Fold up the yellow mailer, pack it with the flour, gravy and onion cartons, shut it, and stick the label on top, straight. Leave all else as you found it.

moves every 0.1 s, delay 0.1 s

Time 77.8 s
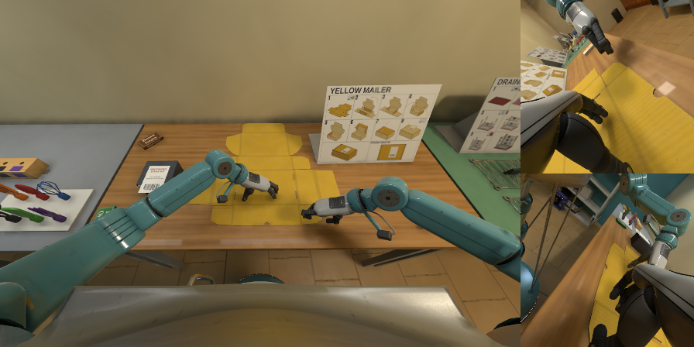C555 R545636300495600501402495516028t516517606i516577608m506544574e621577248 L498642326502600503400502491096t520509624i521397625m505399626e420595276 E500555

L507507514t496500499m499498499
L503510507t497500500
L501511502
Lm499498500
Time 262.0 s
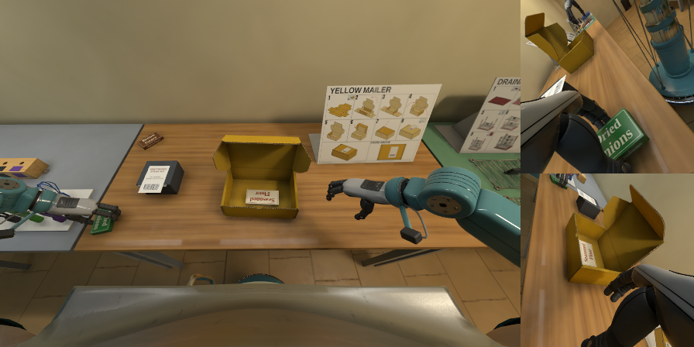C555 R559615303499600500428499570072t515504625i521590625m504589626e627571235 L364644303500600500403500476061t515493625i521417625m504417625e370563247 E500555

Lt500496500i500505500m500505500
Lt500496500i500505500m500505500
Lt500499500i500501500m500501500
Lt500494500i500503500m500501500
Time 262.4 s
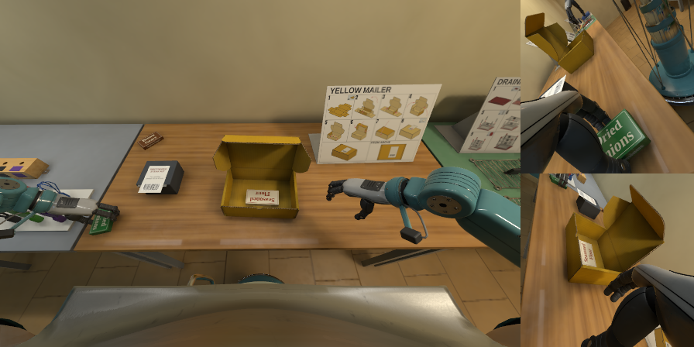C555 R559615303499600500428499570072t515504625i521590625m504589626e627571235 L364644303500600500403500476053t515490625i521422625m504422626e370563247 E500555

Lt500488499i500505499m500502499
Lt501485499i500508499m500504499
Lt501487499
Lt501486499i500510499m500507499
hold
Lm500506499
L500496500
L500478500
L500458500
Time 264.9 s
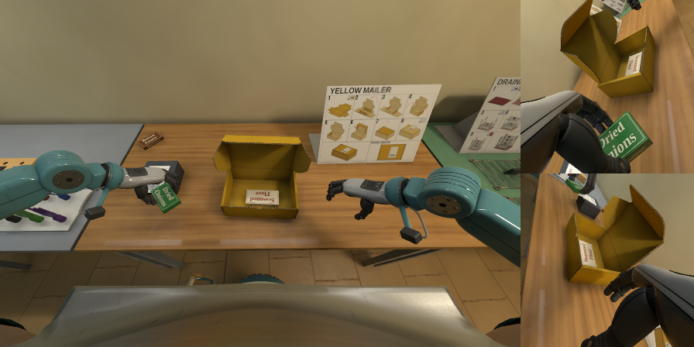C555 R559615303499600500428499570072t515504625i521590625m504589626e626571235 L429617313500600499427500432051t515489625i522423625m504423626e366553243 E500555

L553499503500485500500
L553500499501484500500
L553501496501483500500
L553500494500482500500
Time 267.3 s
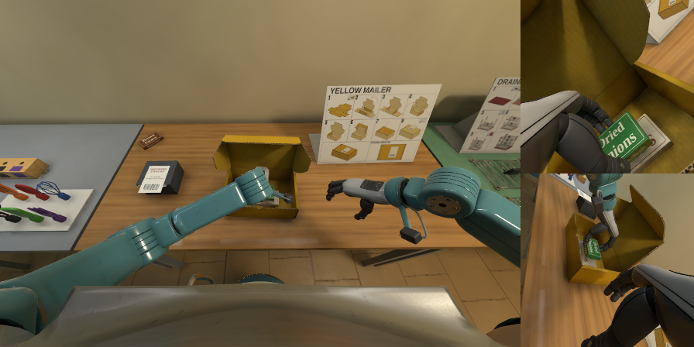C555 R559615303499600500428499570072t515504625i521590625m504589626e626571235 L500635326500600500496500400051t515489625i522423625m504423626e433600271 E500555

L500507500
hold
hold
L500500500500500500500
hold
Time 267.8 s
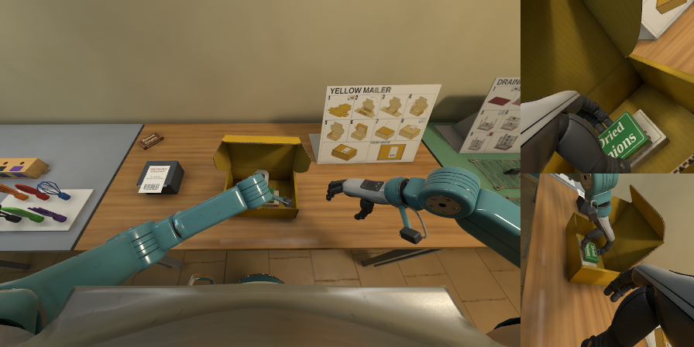C555 R559615303499600500428499570072t515504625i521590625m504589626e626571235 L500637326500600501496501400051t515489625i522423625m504423625e432601271 E500555

hold
hold
L500500500t502485498i498508499m501505499
hold
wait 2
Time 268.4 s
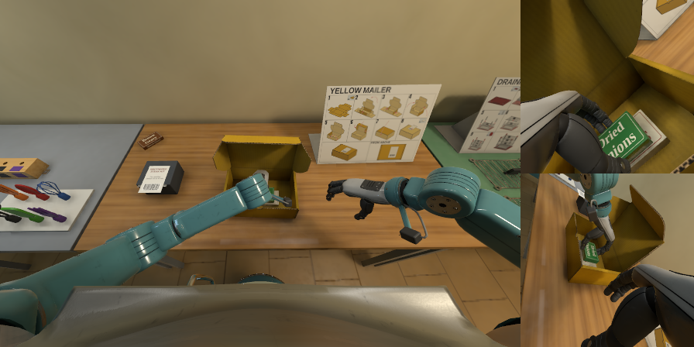C555 R559615303499600500428499570072t515504625i521590625m504589626e626571235 L500637326500600500496500400051t516489624i520423625m504423625e432601271 E500555

Lt501486499
Lt500493500i500504500m500502500
Lt500501500i501500500m500499500
Li500499500
Lt500501500i500498500m500498500
Lt500502500i499498500m500498500
Lt500503500i500497500m500497500
Lt500507500i500491500m500491500
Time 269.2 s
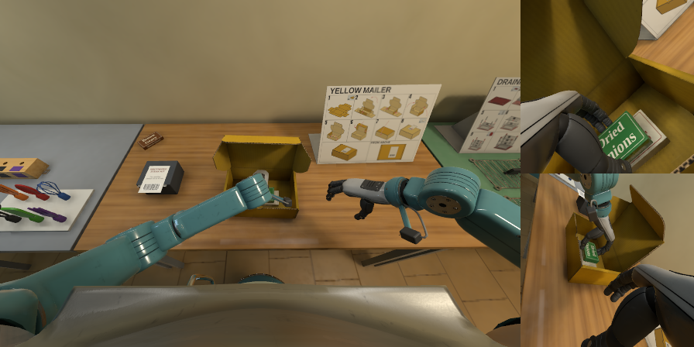C555 R559615303499600500428499570072t515504625i521590625m504589626e626571235 L500637326500600500496500400056t516492624i520420626m504420626e432601271 E500555

Lt500505500
Lt500502500
Lt500499500i501498500
L500491499
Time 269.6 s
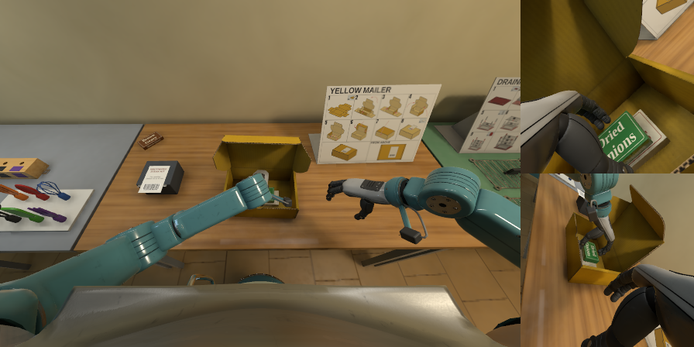C555 R559615303499600500428499570072t515504625i521590625m504589626e626571235 L500637326500600500496500400069t516496625i520412626m504412626e432601271 E500555

L500477498
L499467496499500500500
L499463494
L499468483
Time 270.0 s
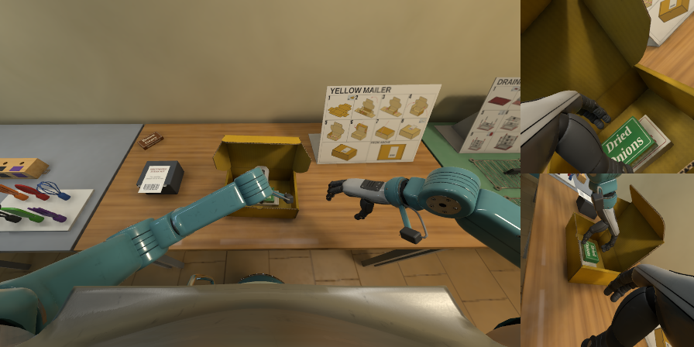C555 R559615303499600500428499570072t515504625i521590625m504589626e626571235 L500629325501600500496500400069t515495625i521412626m504412625e433600273 E500555

L499478468500500501500e501502497
L498487457e499506491
L498492453e500509486
L499496464e501507488
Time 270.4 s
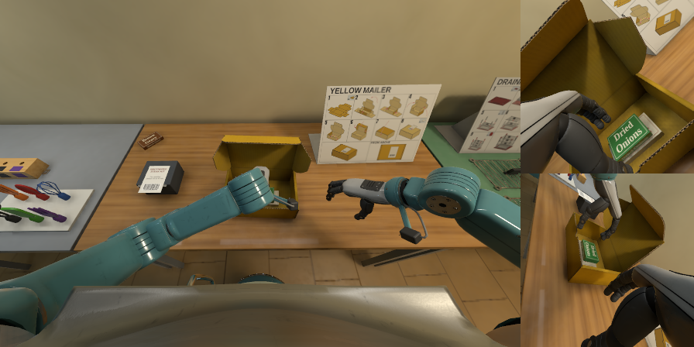C555 R559615303499600500428499570072t515504625i521590625m504589626e626571235 L499618313500600500496500400069t515495625i521412626m504412625e433600272 E500555

L500499483
hold
L500501500
hold
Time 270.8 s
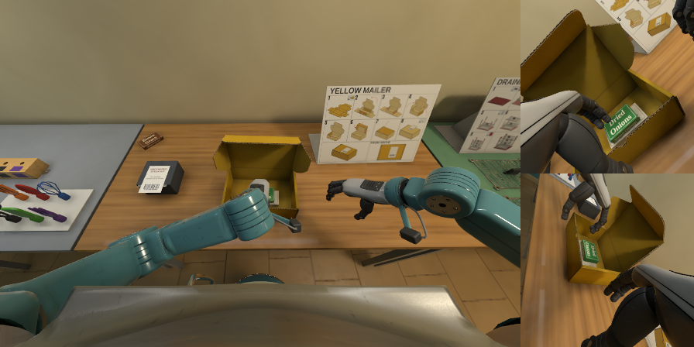C555 R559615303499600500428499570072t515504625i521590625m504589626e626571235 L499617304500600500496500400069t515495625i521412626m504412625e433602269 E500555

L488500499500504500500
L469499499500511500500
L455498499500515500500
L451498499500516500500
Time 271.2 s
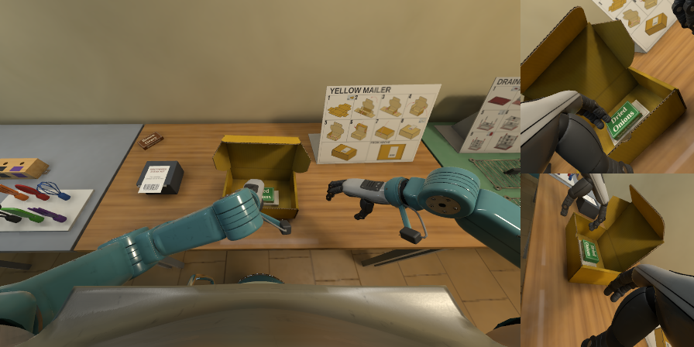C555 R558615303499600500428499570072t515504625i521590625m504589626e626571235 L493617304500600500489500401069t515495625i521412626m504412625e425602268 E500555

L452498499500517500500e432477486
L453499499499517500500e431469483
L452498499499517500500
L452498498500516500500
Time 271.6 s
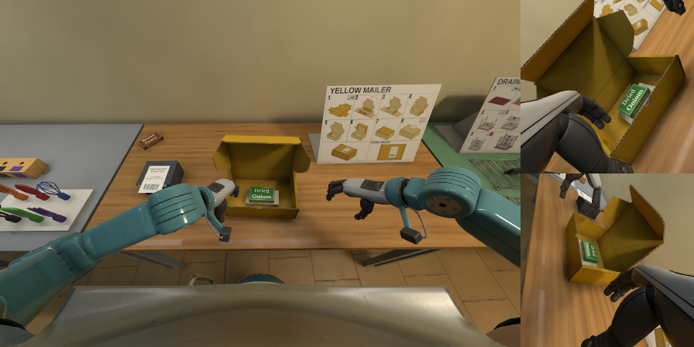C555 R559615303499600500428499570072t515504625i521590625m504589626e626571235 L473616303500600500465500406069t515495625i521412626m504412625e397592261 E500555

L452498498500516500500
L453499499499517500500
L453499499499517500500
L453498499500516499500
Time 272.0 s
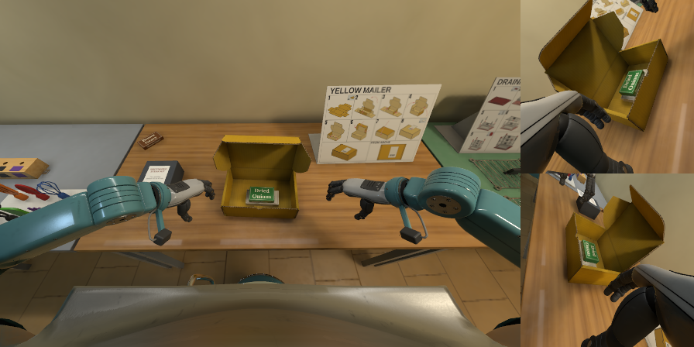C555 R559615303499600500428499570072t515504625i521590625m504589626e627571235 L450616302499600499440499420069t515495625i521412626m504412625e370564246 E500555

L464498500500511499500
L483499500500505500500
L496500500
hold
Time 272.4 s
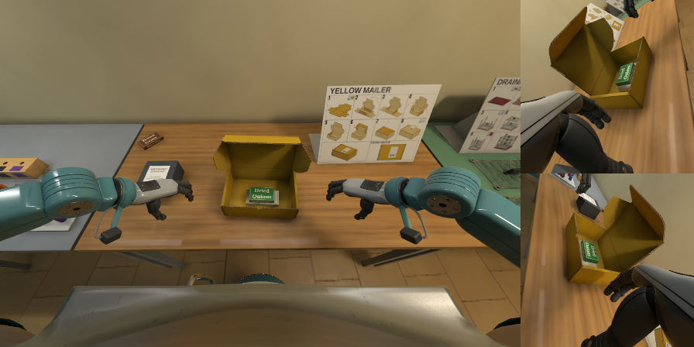C555 R559615303499600500428499570072t515504625i521590625m504589626e627571235 L438615302500600500430500429069t515495625i521412626m504412625e365552242 E500555

hold
B499502497
B497508491
L500500500 B493516482
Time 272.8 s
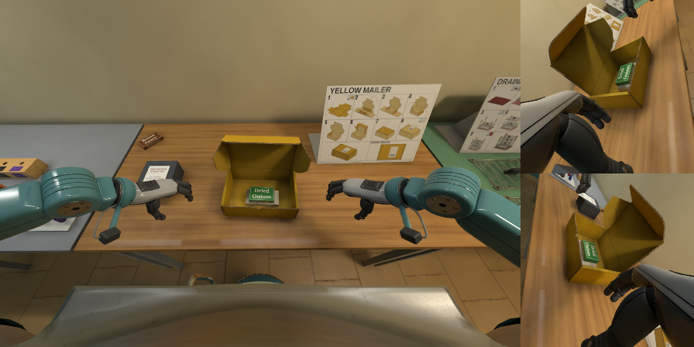C555 R558615303499600500428499570072t515504625i521590625m504589626e626571235 L438615302500600500430500429069t515495625i521412626m504412625e365552241 E500555

B490524472
B487532463
B485539455
B483545448
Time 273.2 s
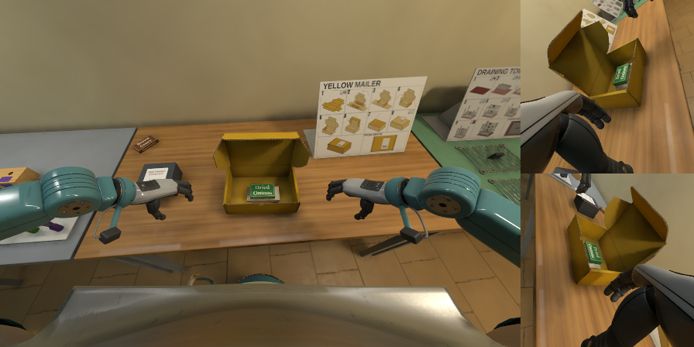C555 R558615303499600500428499570072t515504625i521590625m504589626e626571235 L438615302500600500430499429069t515495625i521412626m504412625e365552242 E500555

B481551442
B479556436
B478560432
B478562428
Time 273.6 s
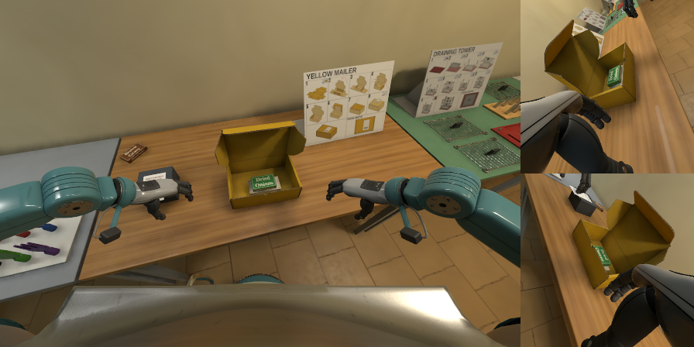C555 R558615303499600500428499570072t515504625i521590625m504589626e626571235 L438615302500600500430499429069t515495625i521412626m504412625e365552242 E500555

B477564426
B477565425
B477565426
B477564428
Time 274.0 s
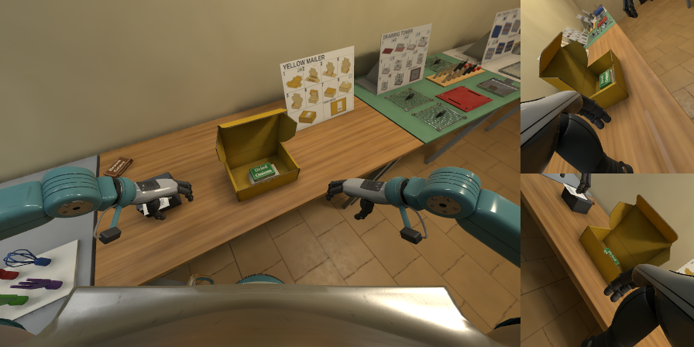C555 R558615303499600500428499570072t515504625i521590625m504589626e626571235 L438615302500600500430499429069t515495625i521412626m504412625e365552242 E500555

B478561430
B479557433
B481553438
B482548445
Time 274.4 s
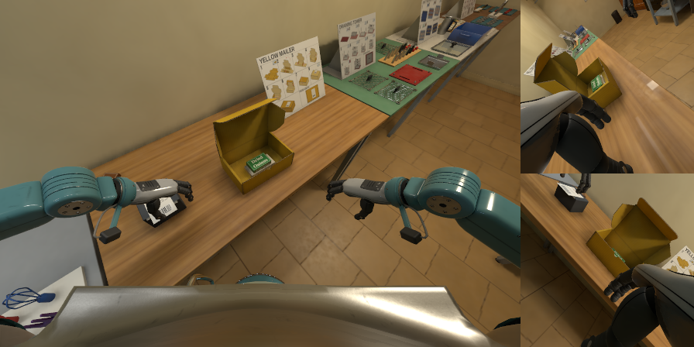C555 R559615303499600501428499570072t515504625i521590625m504589626e627571235 L438615302500600500430499429069t515495625i521412626m504412625e366552242 E500555

B484542452
B486536459
B489529467
B491521475
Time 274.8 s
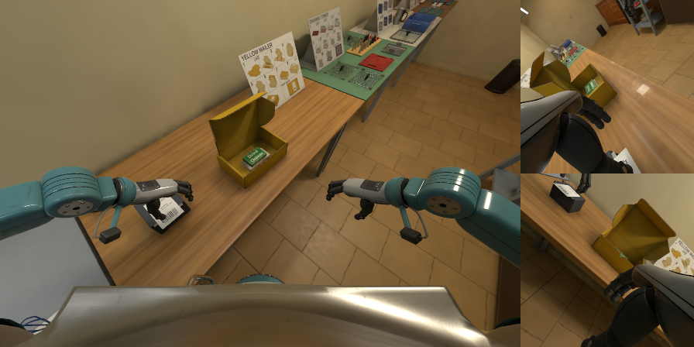C555 R559615303499600501428499570072t515504625i521590625m504589626e626571233 L438615302500600500430500429069t515495625i521412626m504412625e365552243 E500555

B494512485
B498505494
hold
hold
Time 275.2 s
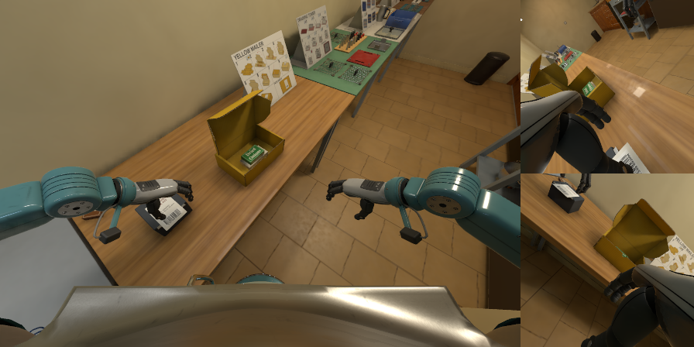C555 R559615303499600501428499570072t515504625i521590625m504589626e627571235 L438615302500600500430500429069t515495625i521412626m504412625e366552242 E500555

hold
hold
hold
hold
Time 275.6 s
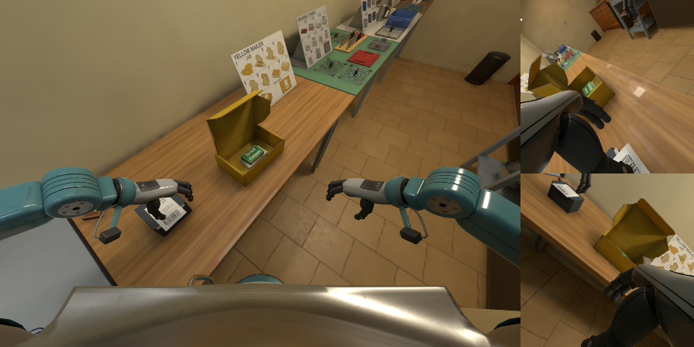C555 R559615303499600500428499570072t515504625i521590625m504589626e626571235 L438615302500600500430500429069t515495625i521412626m504412625e365552242 E500555

L480500502503504502500t500506500i500494500m500494500
L459500505506508503500t500508500i500491500m500491500
L449500506508510504500
L449501506508510504500
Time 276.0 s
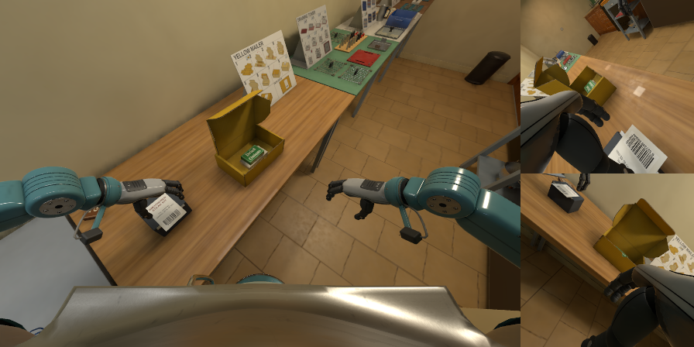C555 R559615303499600500428499570072t515504625i521590625m504589626e626571235 L427615303497600505425501434082t515502625i521404626m504405626e364544238 E500555

L451501506507509504500
L451500507507509504500
L450500507508509504500e501489489
L450500507509509505500
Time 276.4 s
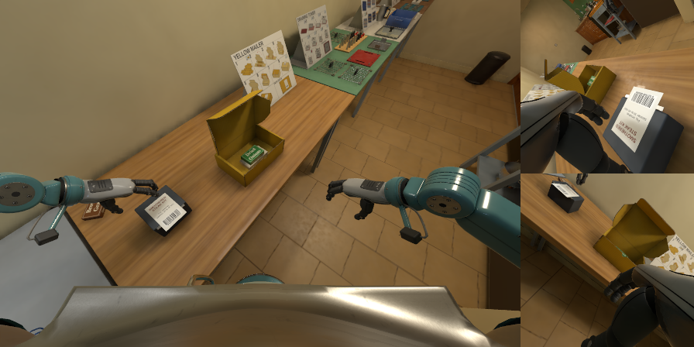C555 R559615303499600500428499570072t515504625i521590625m504589626e626571235 L406615306493598517416503445086t515503624i521403626m504403625e363529234 E500555

L450500506508510505500
L450500506508510504500
L450501506508510504500
L450501506508510505500
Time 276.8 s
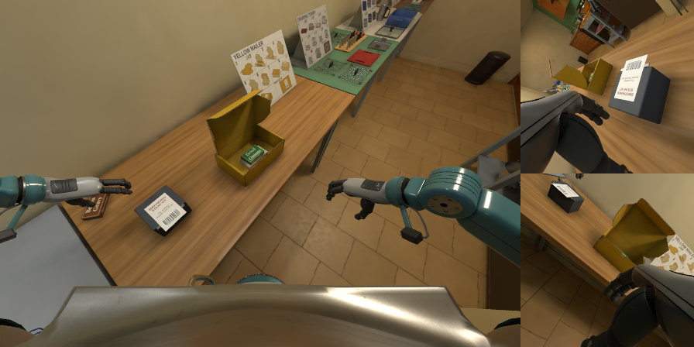C555 R559614303499600500428499570072t515504625i521590625m504589626e627571235 L384615309490595530410504457086t515503624i521403626m504403625e363529229 E500555

L450501506508510505500
L450501506508510505500
L451505506508509505500
L453511506507509504500
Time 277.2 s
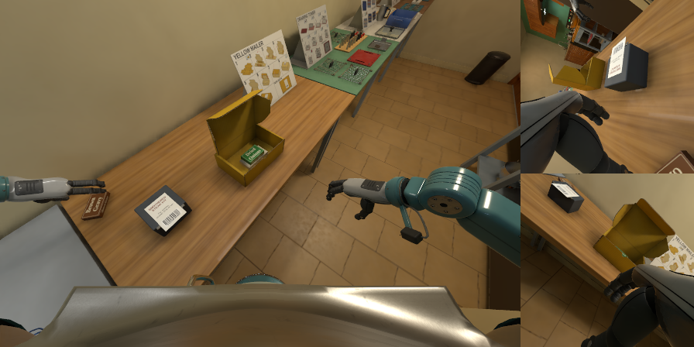C555 R559614303499600500428499570072t515504625i521590625m504589626e627571235 L363615312489590542404502472086t515503624i521403626m504403625e363533231 E500555

L465525505505506503500
L481537503503503503500
L493530501
L498512500500500501500
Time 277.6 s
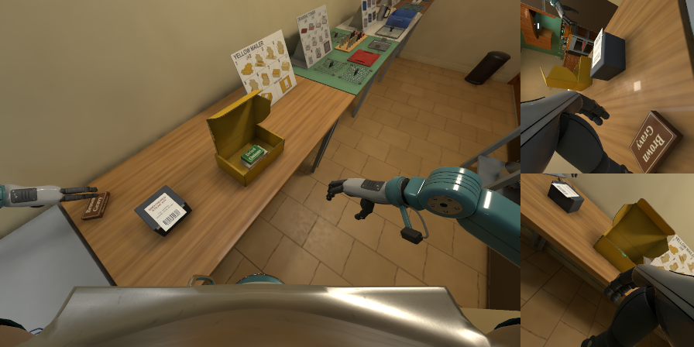C555 R559614303499600500428499570072t515504625i521590625m504589626e627571235 L351626314490587549402500480086t515503624i521403626m504403625e364544239 E500555

L499502499
hold
L500502500
L502514502
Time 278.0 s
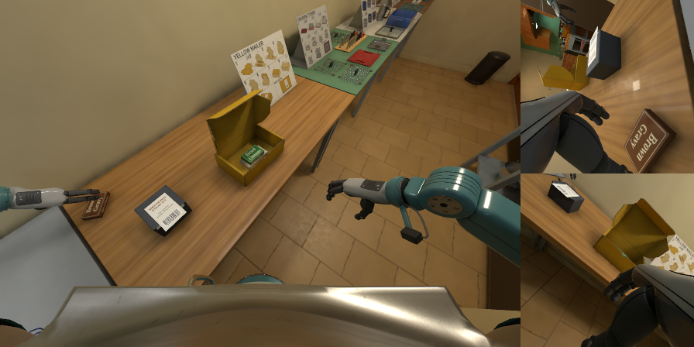C555 R559614303499600500428499570072t515504625i521590625m504589626e627571235 L350627314490587549402500479086t515503624i521403626m504403625e364546241 E500555

L504528504
L504531503e507524510
L502525502e507523506
L500520500e507519503
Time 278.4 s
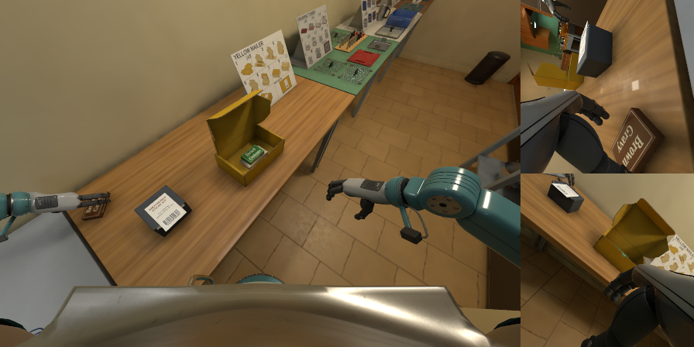C555 R559615303499600500428499570072t515504625i521590625m504589626e626571235 L352639315490587549402500479086t515503624i521403626m504403625e367555245 E500555

L500517500
L500511500
hold
hold
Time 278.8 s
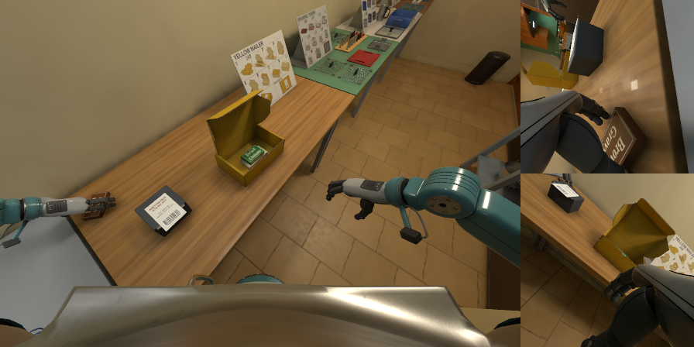C555 R559615303499600500428499570072t515504625i521590625m504589626e627571235 L352644315490587549402500479086t515503624i521403626m504403625e368560246 E500555

Lt500498500i500501500m500502500
Lt500495500i500504500m500505500
hold
Lt500496500i500504500m500505500
Lt499496500i500504500m500505500
